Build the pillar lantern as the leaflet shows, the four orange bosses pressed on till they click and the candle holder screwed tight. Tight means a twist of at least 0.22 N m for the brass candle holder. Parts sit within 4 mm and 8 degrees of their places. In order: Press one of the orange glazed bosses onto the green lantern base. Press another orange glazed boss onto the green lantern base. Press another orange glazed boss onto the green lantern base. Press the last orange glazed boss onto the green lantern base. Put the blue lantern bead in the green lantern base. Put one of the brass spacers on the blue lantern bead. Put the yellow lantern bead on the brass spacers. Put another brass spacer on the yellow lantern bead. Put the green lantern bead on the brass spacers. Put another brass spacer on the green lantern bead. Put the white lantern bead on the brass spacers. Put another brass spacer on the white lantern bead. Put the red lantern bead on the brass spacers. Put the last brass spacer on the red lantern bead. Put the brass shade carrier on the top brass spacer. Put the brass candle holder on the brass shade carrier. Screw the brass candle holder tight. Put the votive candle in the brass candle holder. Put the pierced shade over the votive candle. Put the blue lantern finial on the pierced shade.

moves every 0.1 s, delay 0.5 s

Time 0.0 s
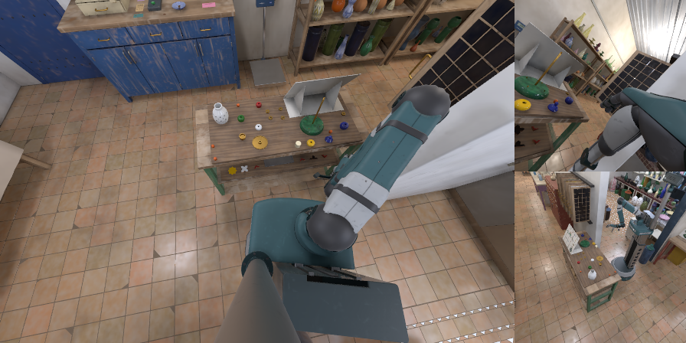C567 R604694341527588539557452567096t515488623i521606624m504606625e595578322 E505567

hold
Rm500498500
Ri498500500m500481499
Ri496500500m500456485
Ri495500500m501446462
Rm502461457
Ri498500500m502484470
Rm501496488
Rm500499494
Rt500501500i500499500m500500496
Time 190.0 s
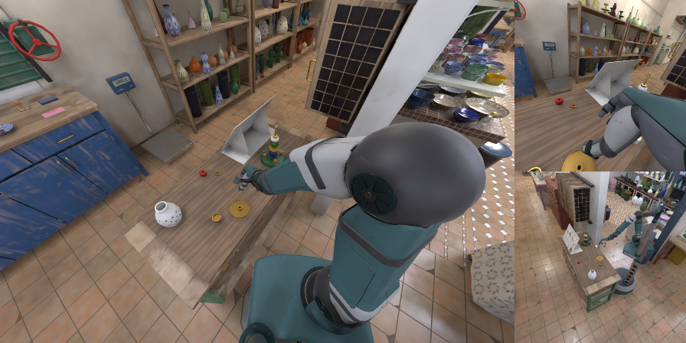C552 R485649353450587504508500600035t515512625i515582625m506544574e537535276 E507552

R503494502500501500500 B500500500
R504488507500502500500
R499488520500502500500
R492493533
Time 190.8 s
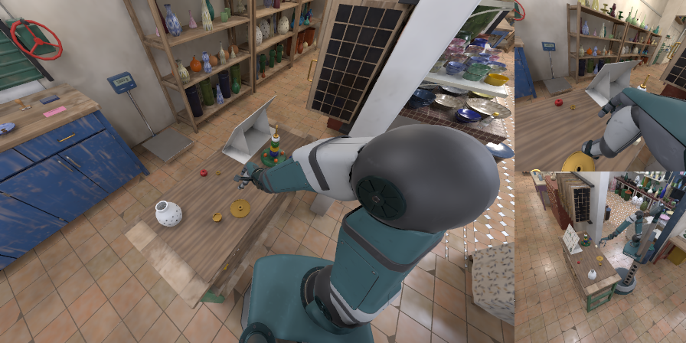C552 R486647355450586505510500600035t515512625i515582625m506544574e538534274 E507552

R465532529501496500500
R464533526501496500500
R464534525501497501500
R463535525500497501500
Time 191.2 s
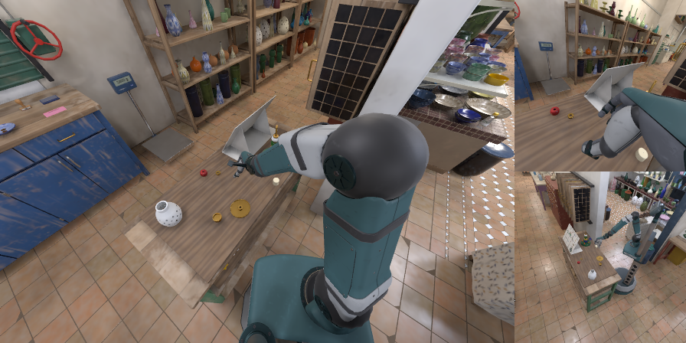C552 R478648370450587505510500599035t515512625i515582625m506544574e532539286 E507552

R463535525500497501500
R463534525501497501500
R464534524501497501500
R464535524501497501500
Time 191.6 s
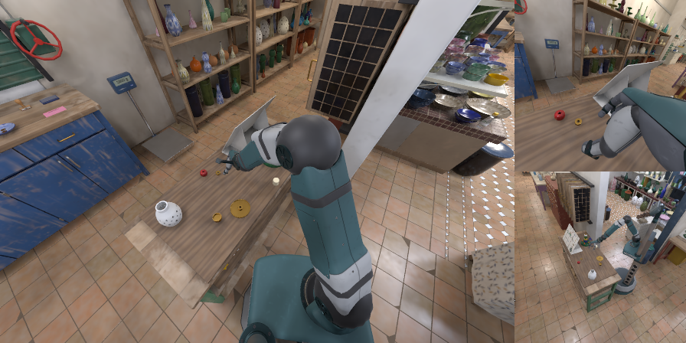C552 R463661384451587502505501600035t515512625i515582625m506544574e520552303 E507552

R466534523
R469533521501498501500
R478526515
R487517509
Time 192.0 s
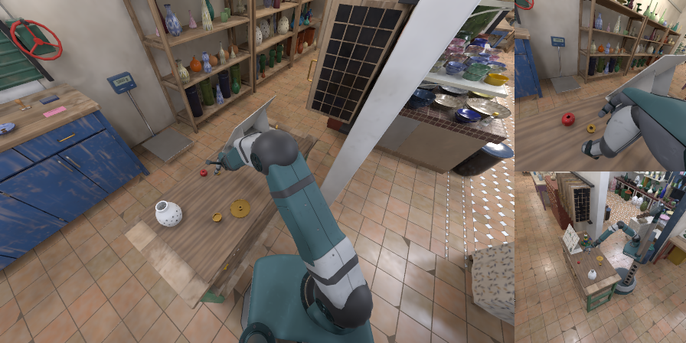C552 R445678396451587499500501600035t515512625i515582625m506544574e507574317 E507552

R495507504
R499502501500500500500
hold
hold
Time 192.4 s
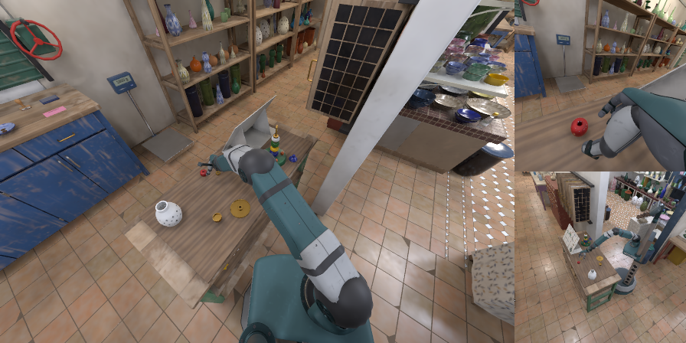C552 R431693405450587498496500600035t515512625i515582625m506544574e500594322 E507552

R496504502501499500500
R491508503t500505500i500495500
R487514503500499500500
R487517503500499500500t500505500i500495500
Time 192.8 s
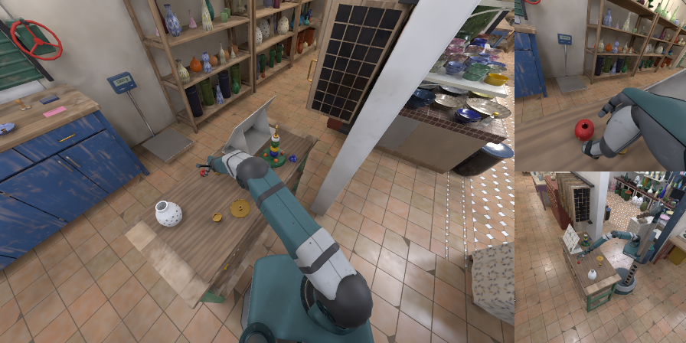C552 R428696407450587498496500600035t515512625i515582625m506544574e499597323 E507552

R491516502t500504500i500495500
R496512501t500504500i500495500
R499506501t500504500i500495500
Rt500505500i500500499
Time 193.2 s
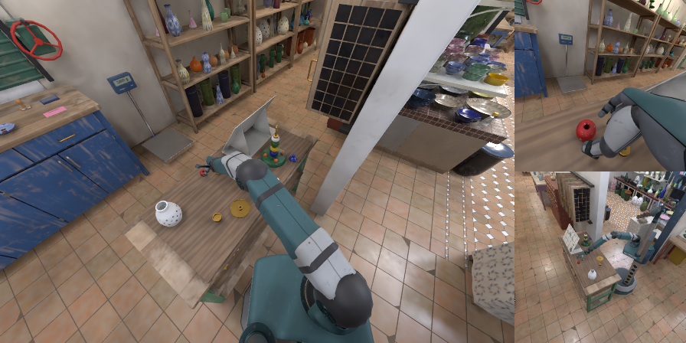C552 R427698407450587498495500600034t515513625i515580626m506544574e499600323 E507552

R500500500500500500500t499504499i500496499
Rt500509498i501490498m500500497
Rt500512497i501485497
Rm500500497
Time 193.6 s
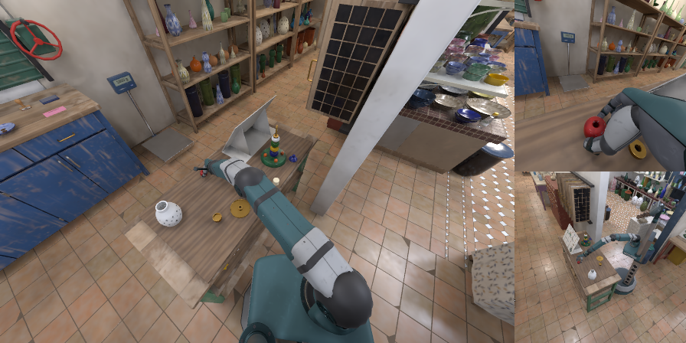C552 R423704408450587497494500600025t516519625i515574626m506544574e497609324 E507552

Rt501513498m500500497
Rm500500497
R501499500i502487498m500500497
R501493500
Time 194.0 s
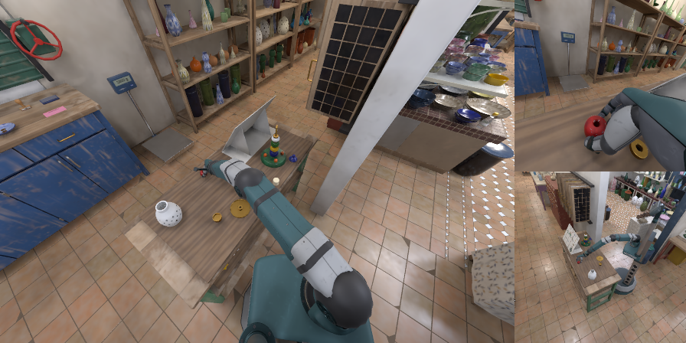C552 R422704408450587497494500600023t515521624i515573625m506544573e497610324 E507552

R503485500t501513497m500500497
R511472500500501500500
R521462500500502500500m500500497
R528457499500503500500
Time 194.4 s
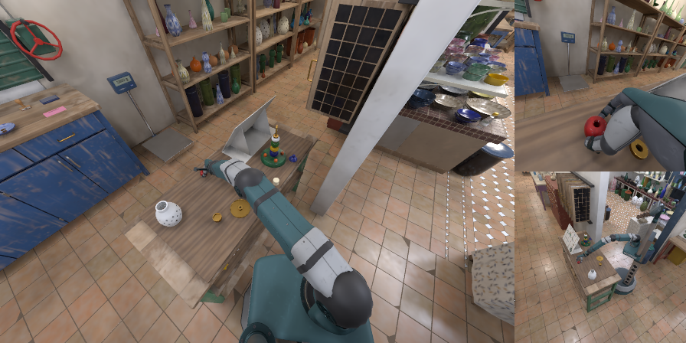C552 R422704408450587497494500600022t515521624i515572625m506544568e497610324 E507552

R532458498500504500500
R535459499500504500500m500501498
R536459499500504500500
R537460500499505500500
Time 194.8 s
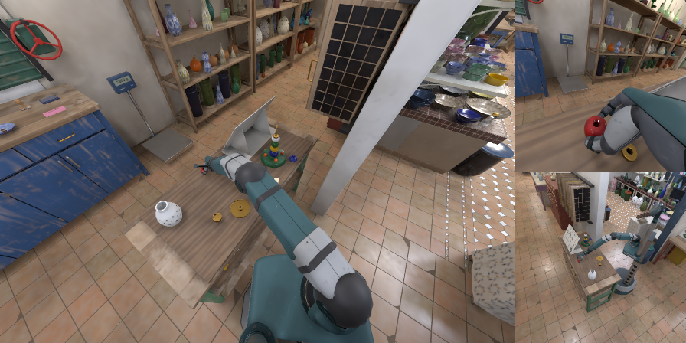C552 R426696408450587498495500600022t515521624i515572625m506544565e498603323 E507552

R539462502499505499500
R541465505499506499500
R542467506500506500500
R544469508500507500500
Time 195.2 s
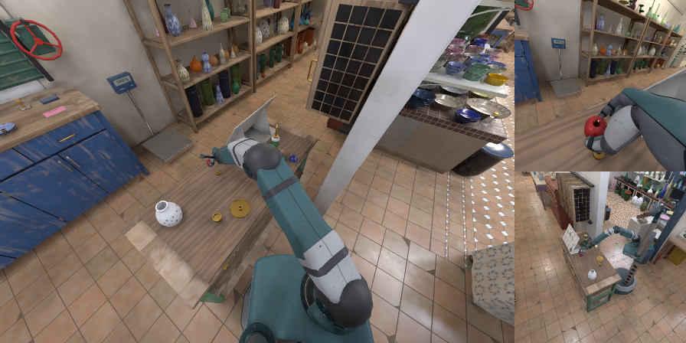C552 R440678408450586501501499600022t515521624i515572625m506544563e505582321 E507552

R546472510499507499500
R547475512499508499500
R548477513500508500500
R549479514500508500500
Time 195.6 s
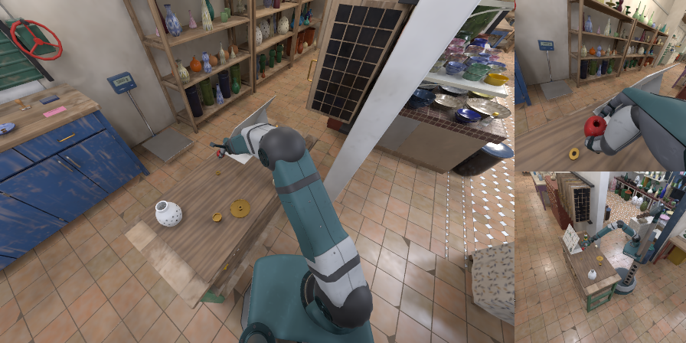C552 R457662410450586505510500600022t515521624i515572625m506545562e515567316 E507552

R549482515500508500500
R549484517500508500500
R550485518500509500500
R551486518499509500500
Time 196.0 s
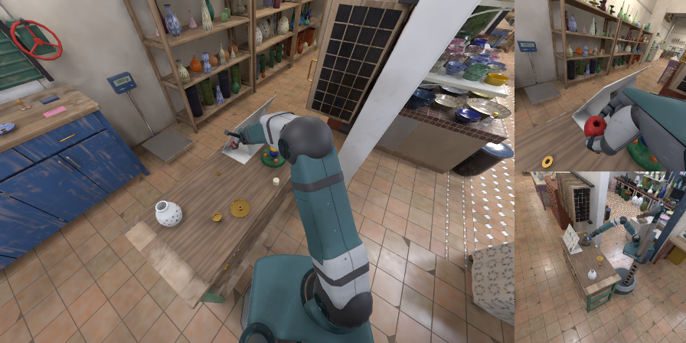C552 R476651414451586511521500598022t515521624i515572625m506545562e525558312 E507552

R551487518500508499500
R551489518500508499500
R551490518500509500500t502512498
R549492518500508500500
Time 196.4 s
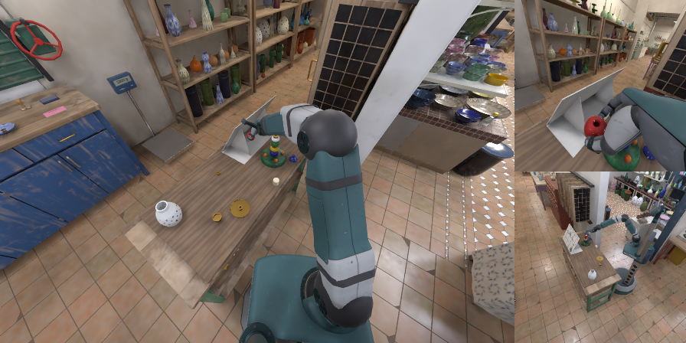C552 R497643421453586517533500594022t515521624i515572625m506545562e533554311 E507552

R544495517500507500500
R533498513500505500500
R521500507500503500500
R511501503
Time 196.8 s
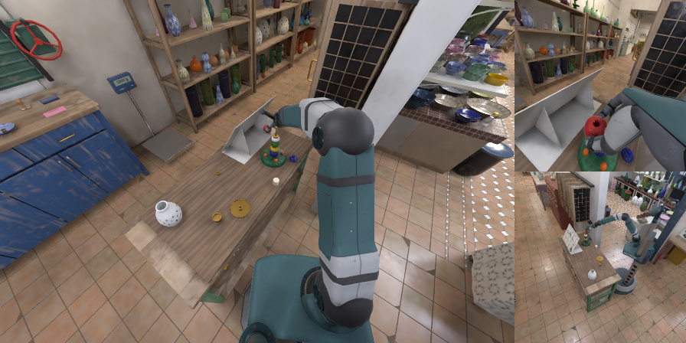C552 R518638429455587522545500589022t515521624i515572625m506545562e540553312 E507552

hold
R502500500501500500500
R501499500
R501499500500500500500
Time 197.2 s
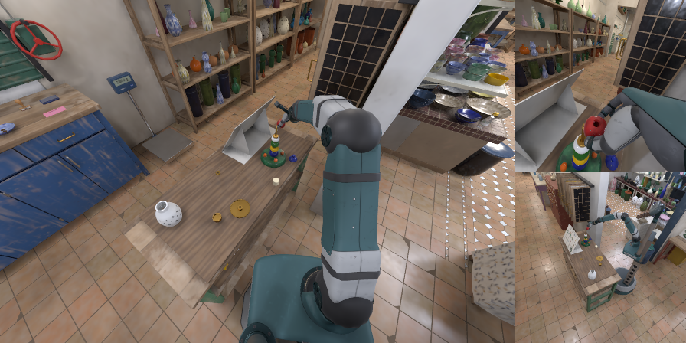C552 R534636435458587526553501585022t516521624i515572625m506545562e546555314 E507552

hold
hold
R495500503
R490501507500499500500
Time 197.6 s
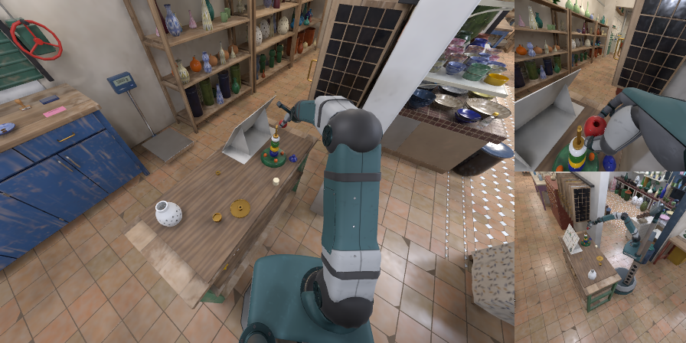C552 R536636436458587527554500584022t516521624i515572625m506545562e547556315 E507552

R487502511500498500500
R485503513500498500500
R488504510500498500500
R493505506
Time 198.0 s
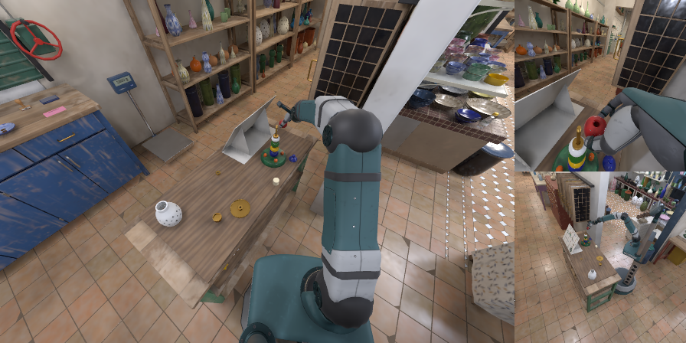C552 R536636436458587527554500584022t516521624i515572625m506545562e547556315 E507552

R497506502
R499509500
R500513500
R500517500
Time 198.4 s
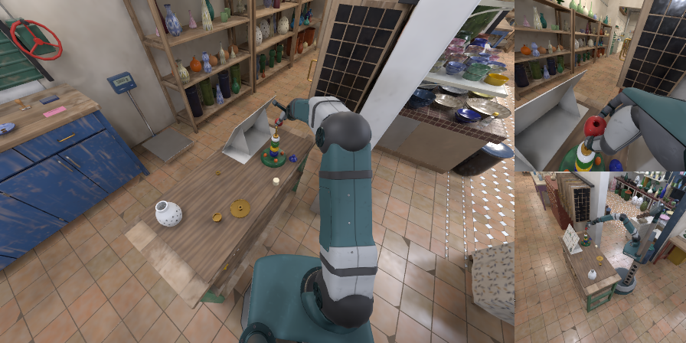C552 R530637441457587525551500586022t516521624i515572625m506545562e545559319 E507552

R500524499
R500529500
R500527500
R500520499
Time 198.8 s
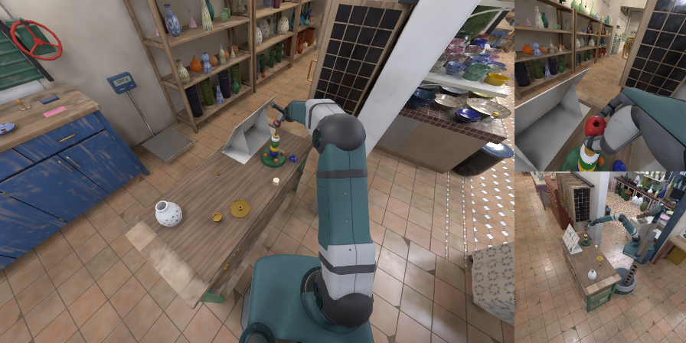C552 R529641442457587525551500586022t516521624i515572625m506545562e544562321 E507552

R501512499
R501508500
R500504500
hold
